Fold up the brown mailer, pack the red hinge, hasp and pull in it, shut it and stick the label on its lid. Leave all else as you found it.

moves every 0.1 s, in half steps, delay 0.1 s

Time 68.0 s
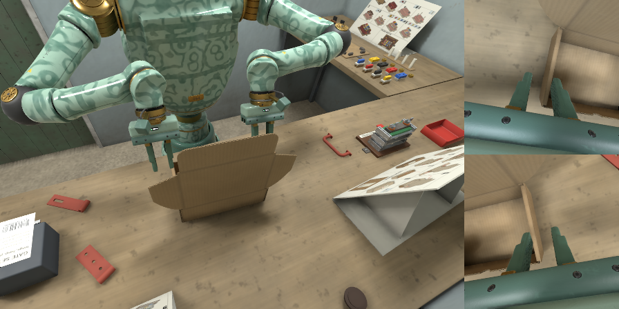C548 R460624344512591461404500470030e384591363 L529625367512591461404500470030e581571431

hold
R451510493506478506505
R404520483513454515515
R375522477518442517500
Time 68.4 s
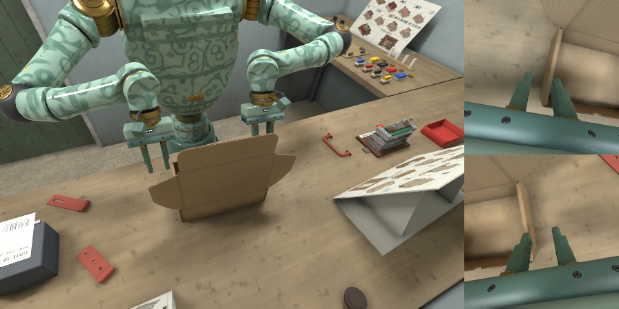C548 R454625343512593465408498461044e380590364 L530625367512591461404500470030e581571431

R375518477518440517509
R378516478516440518500
R378516480516442518500
R374518480516442518500 L500500500
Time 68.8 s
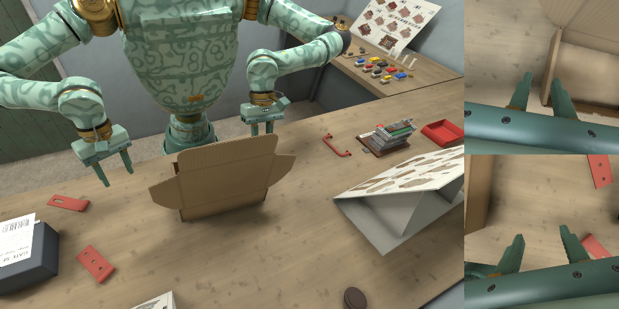C548 R429629339512598482433494426054e358583375 L529625367512591461404500470030e581571431

R376522479516440518500
R386538480516440518500
R402552483516444516500
R439540492510464511500
